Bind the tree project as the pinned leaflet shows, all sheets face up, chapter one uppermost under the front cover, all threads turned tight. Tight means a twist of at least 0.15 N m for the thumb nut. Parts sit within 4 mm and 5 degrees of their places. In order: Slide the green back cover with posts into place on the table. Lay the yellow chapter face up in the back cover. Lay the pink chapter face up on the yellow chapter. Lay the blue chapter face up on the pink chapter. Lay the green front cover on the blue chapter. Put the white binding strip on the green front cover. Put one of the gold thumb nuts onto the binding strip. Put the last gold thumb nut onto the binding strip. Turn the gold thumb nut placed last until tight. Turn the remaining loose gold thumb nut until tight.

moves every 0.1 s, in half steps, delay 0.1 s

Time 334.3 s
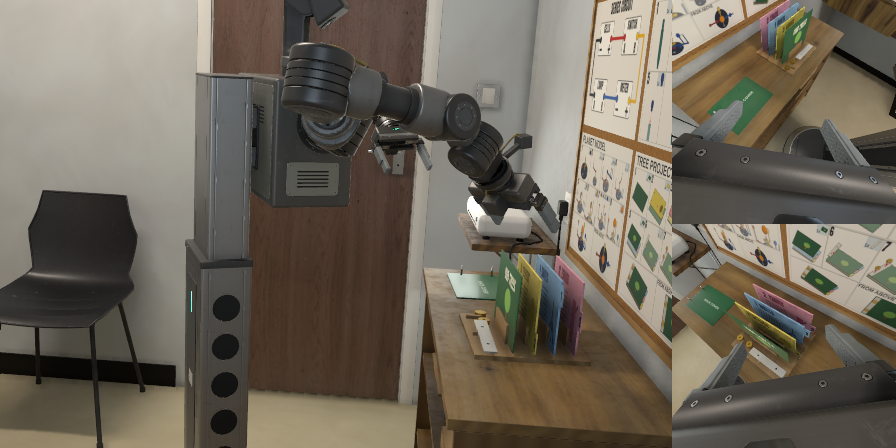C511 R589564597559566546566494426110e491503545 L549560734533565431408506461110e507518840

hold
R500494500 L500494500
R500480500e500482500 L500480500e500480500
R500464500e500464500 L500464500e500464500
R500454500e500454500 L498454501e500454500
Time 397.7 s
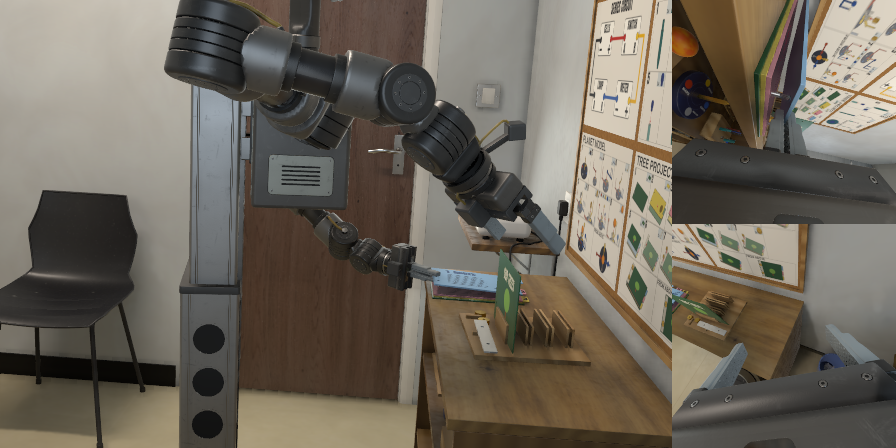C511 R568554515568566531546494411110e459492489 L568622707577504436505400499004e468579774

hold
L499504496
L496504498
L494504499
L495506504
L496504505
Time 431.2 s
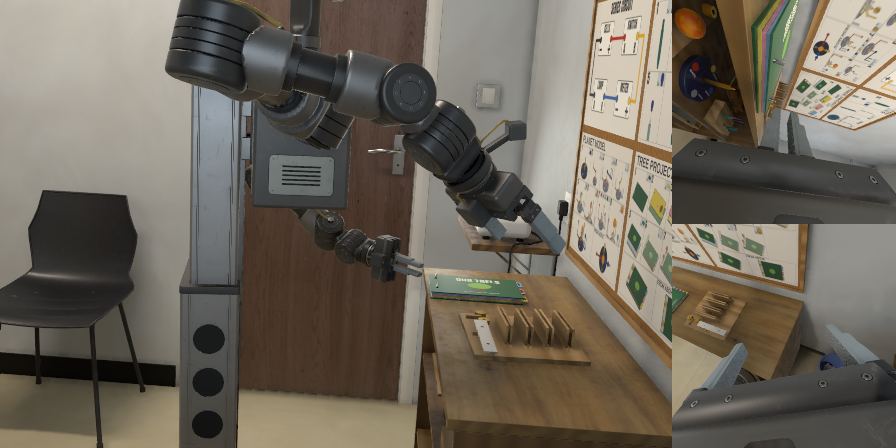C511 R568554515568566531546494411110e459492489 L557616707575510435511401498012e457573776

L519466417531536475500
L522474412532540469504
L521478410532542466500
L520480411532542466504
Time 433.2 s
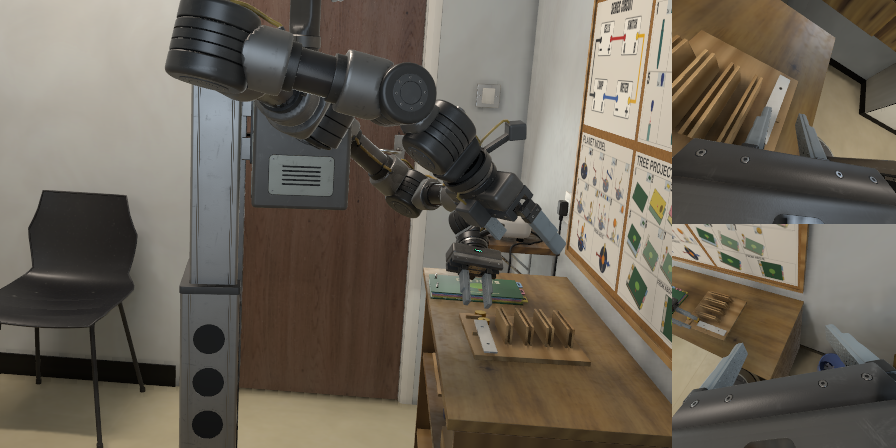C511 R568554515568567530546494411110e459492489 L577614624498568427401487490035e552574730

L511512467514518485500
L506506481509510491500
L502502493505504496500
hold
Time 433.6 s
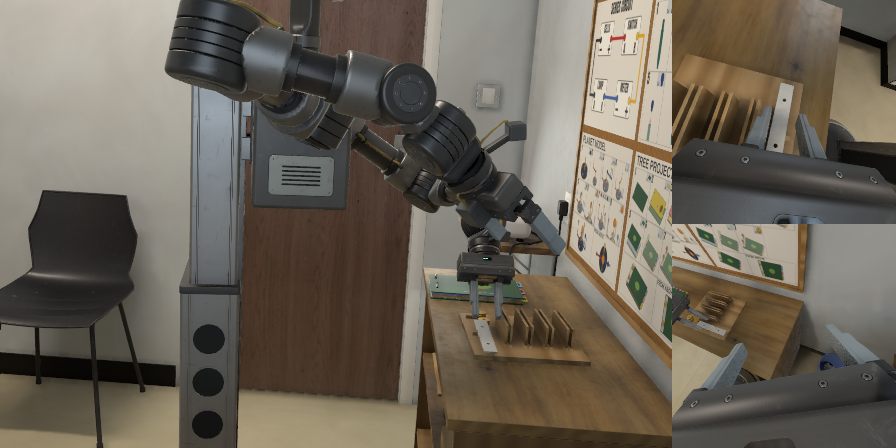C511 R568554515568566531546494411110e459492489 L579616616497576435400499504035e559568718

L500500500
L500500500
L500500500
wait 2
L500514503
L498528504
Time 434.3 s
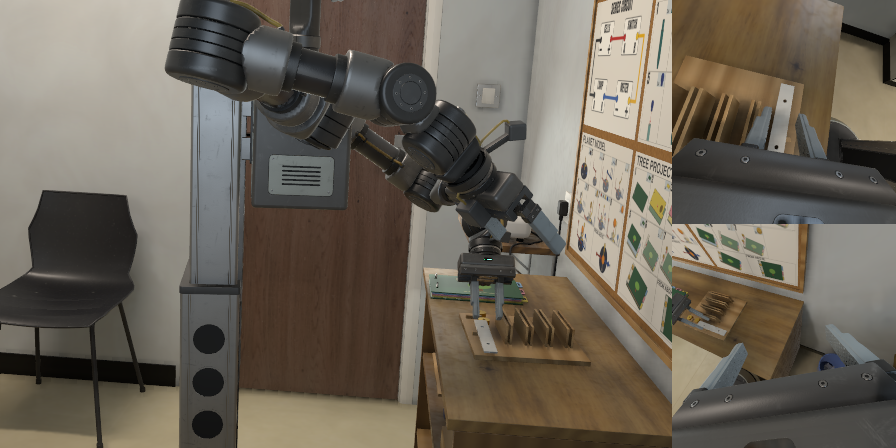C511 R568554515568566531546494411110e459492489 L580616616497577436400500504035e560568717

L498536504
L500532503
L498526501
L500518500
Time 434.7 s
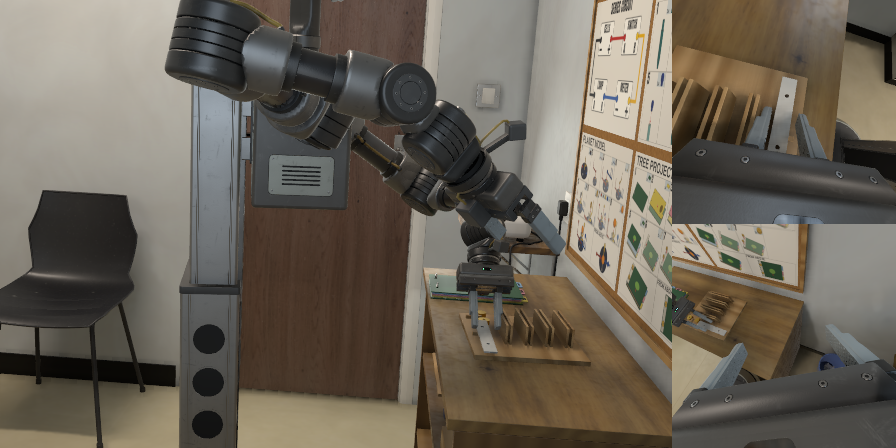C511 R568554515568566531546494411110e459492489 L580622616497577436400500504035e558570717

hold
hold
hold
L498500501500500500475
hold
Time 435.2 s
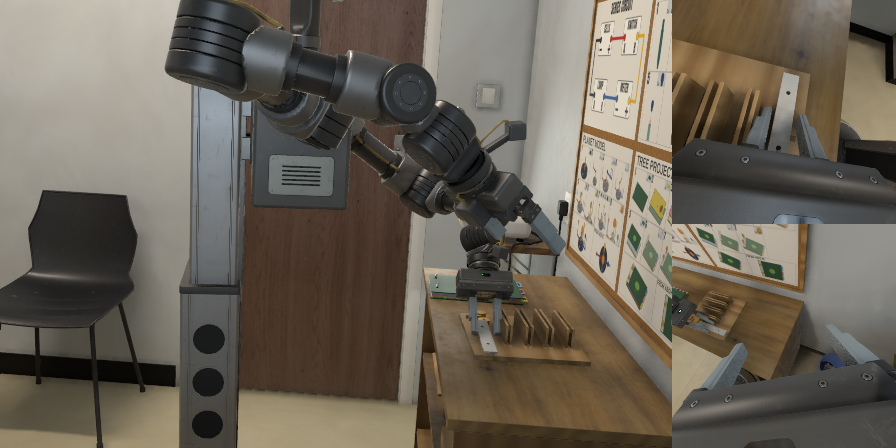C511 R568554515568566531546494411110e459492489 L580625616497577436400500504035e557571717

hold
hold
hold
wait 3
L500470500
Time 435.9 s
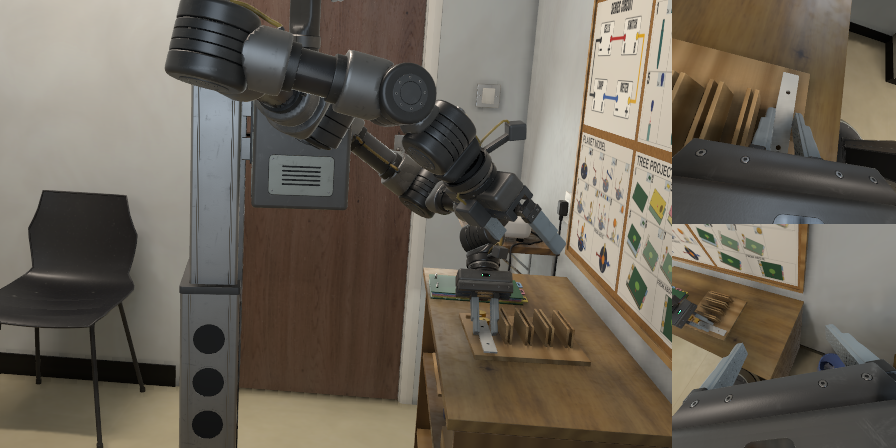C511 R568554515568566531546494411110e459492489 L579625616497577436400500504025e557572717

L501440504
L500428530500502500500
L494438564498502501500
L493460599497502500500
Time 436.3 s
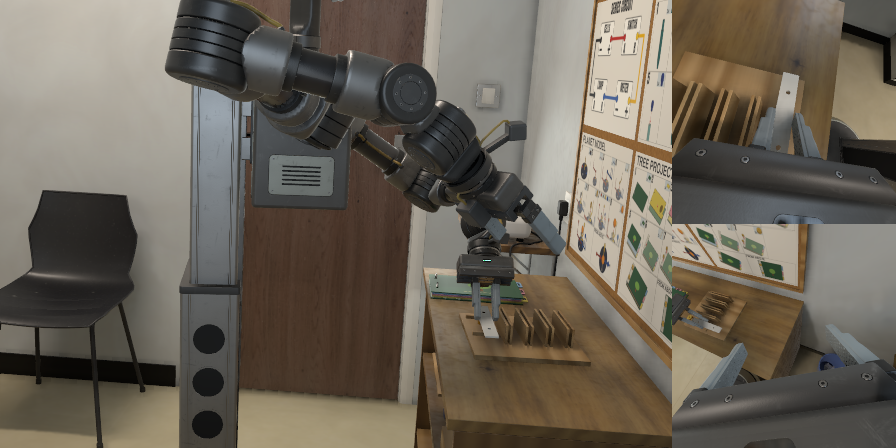C511 R568554515568566531546494411110e459492489 L579616618497577436400500504025e560567720

L491482623496504501500
L489494634
L489498634497504502500
L489500634
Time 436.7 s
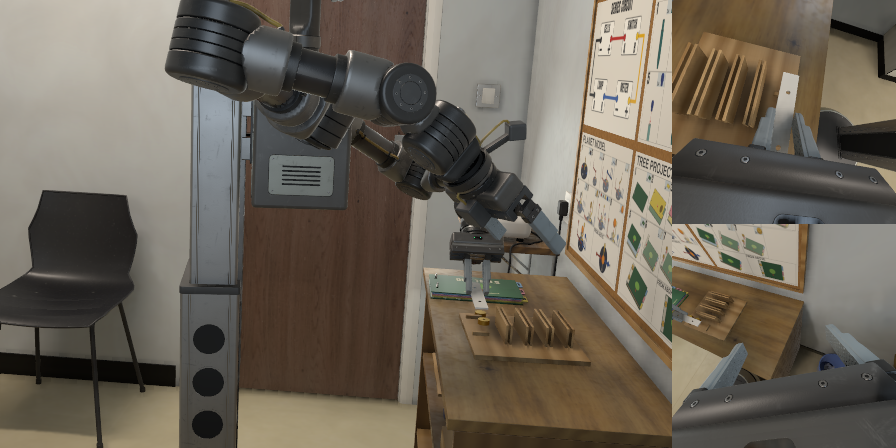C511 R568554515568566531546494411110e459492489 L578610641496575434400500506025e555564741

L489502631497504502500
L490504629
L490510626497502500500
L491516623497502500500
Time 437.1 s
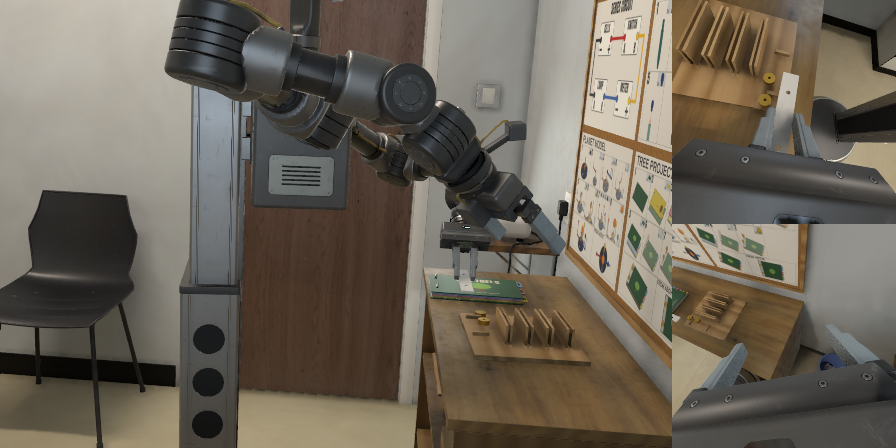C511 R568554515568566531546494411110e459492489 L576610667494574433400499508025e543560762

L492518617496502501500
L492520615
L491524610498502501500
L492522595
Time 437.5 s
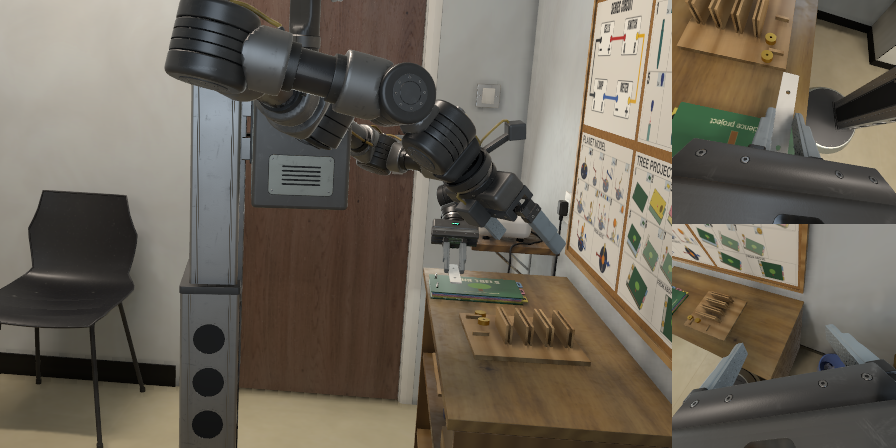C511 R568554515568566531546494411110e459492489 L574614692494572431400500509025e530555776

L495518575497502500500
L496510550
L498506531
hold
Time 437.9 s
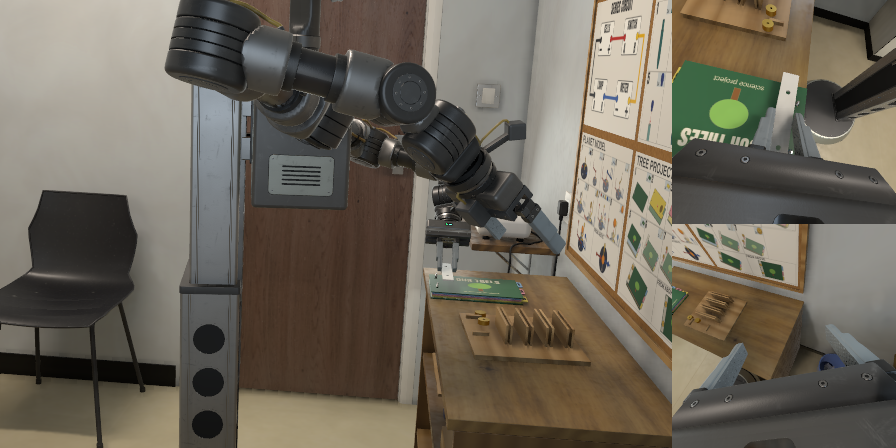C511 R568554515568566531546494411110e459492489 L573617708493571430401500510025e524552781

L501502504
hold
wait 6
L497500500
L493502498
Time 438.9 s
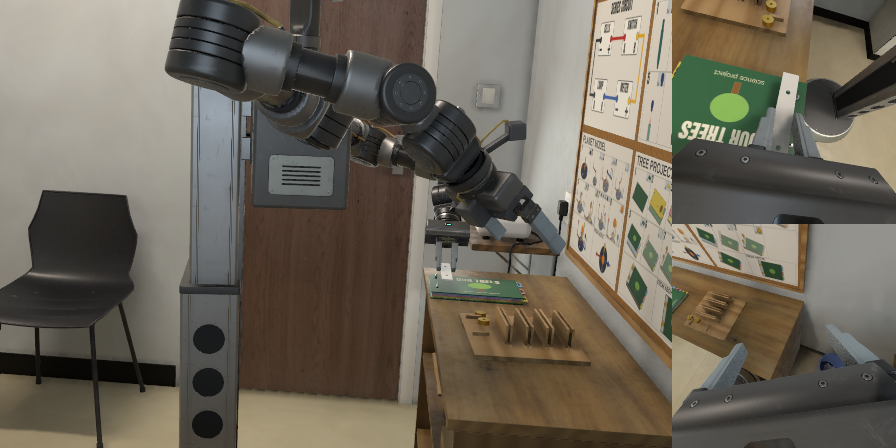C511 R568554515568566531546494411110e459492489 L573618709493571430401500510025e523551781

L490504497
L489504498
L489502498
L490502497
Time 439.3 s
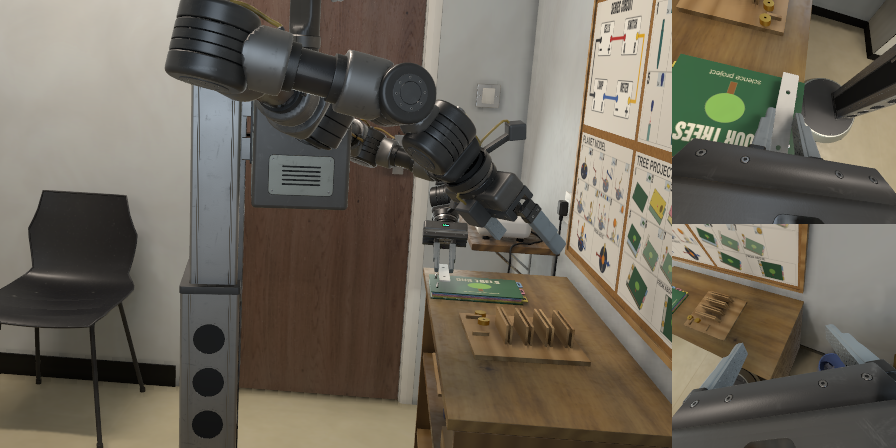C511 R568554515568566531546494411110e459492489 L571618709493571430401500510025e522552782

L490502497
L490504497
L489504495
L489504495
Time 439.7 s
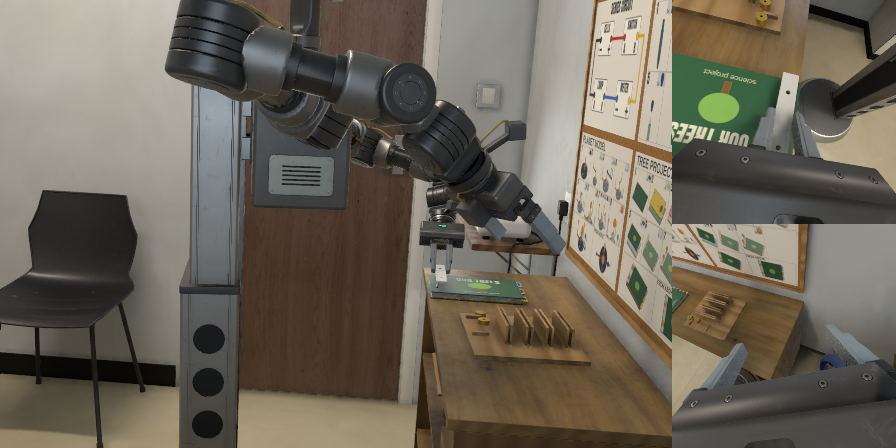C511 R568554515568566531546494411110e459492489 L570619708493571430401500510025e521552782

L490504497
L494506499502498499500
L497510500
L498512501
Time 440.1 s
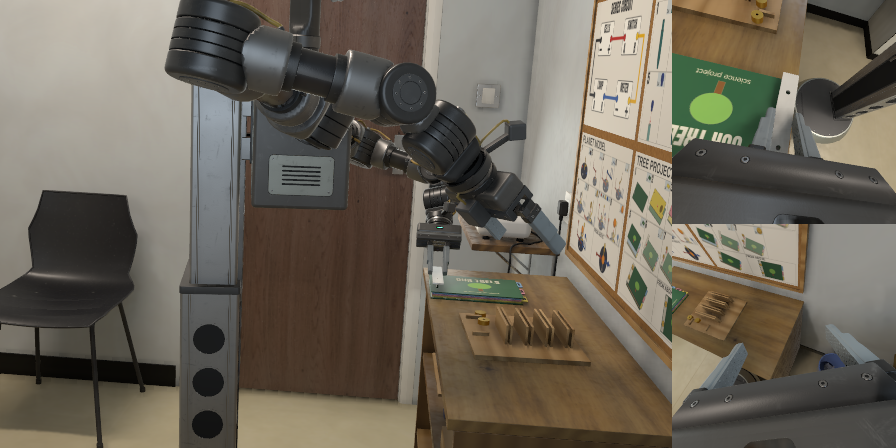C511 R568554515568566531546494411110e459492489 L568620708493572431400500510025e519553783

L498512501
L498512501
L499512498
L499512498
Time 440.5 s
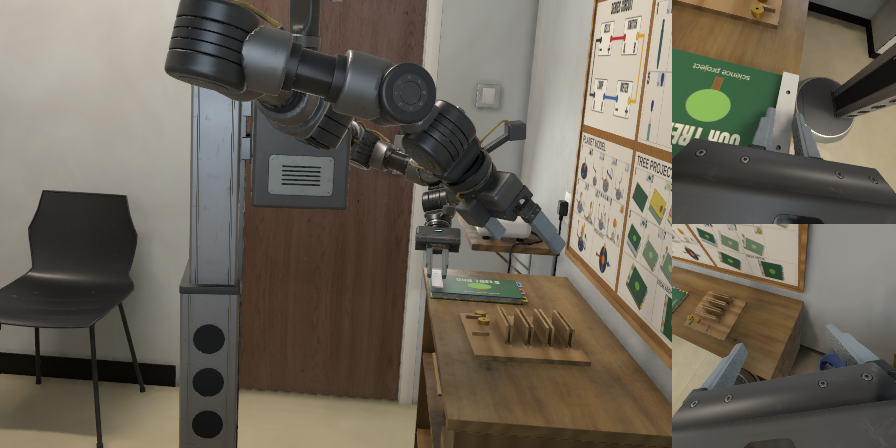C511 R568554515568566531546494411110e459492489 L567622708494572431400500509025e519554783

L500512500
L500510500
L500510500
L501500502
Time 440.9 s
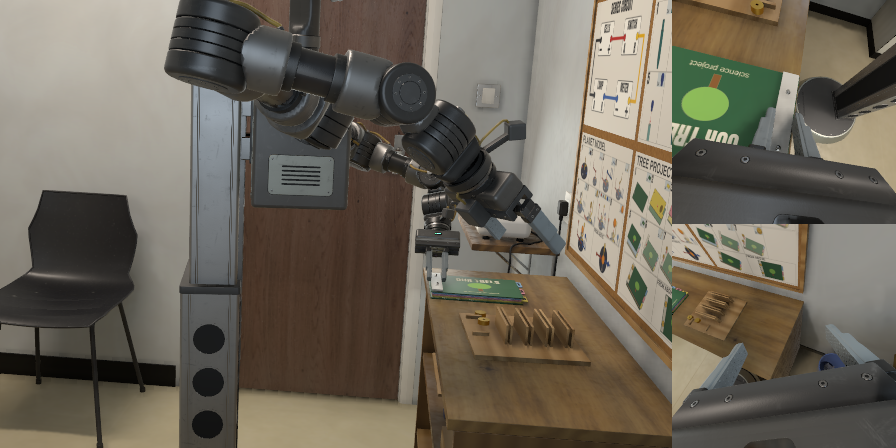C511 R568554515568566531546494411110e459492489 L567624708494572431400501509025e519554782

L500500500
hold
hold
hold
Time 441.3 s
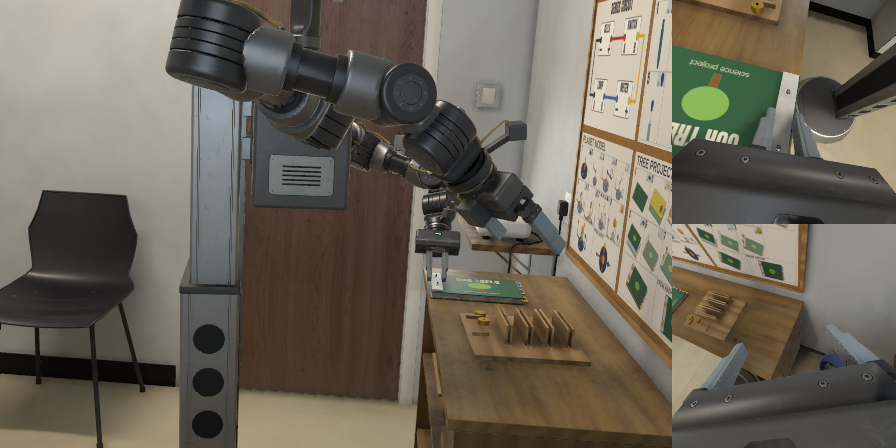C511 R568554515568567531546494411110e459492489 L567624708494572431400500509025e519554782

hold
L500500500
hold
L502504499
L502504496
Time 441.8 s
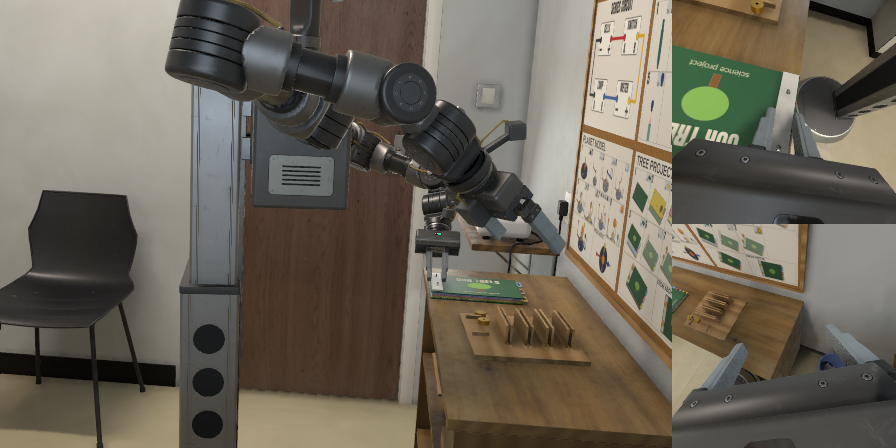C511 R568554515568567531546494411110e459492489 L567624708494572431400500509025e519554782

L502504496
L500506500
L498506504
L496504505
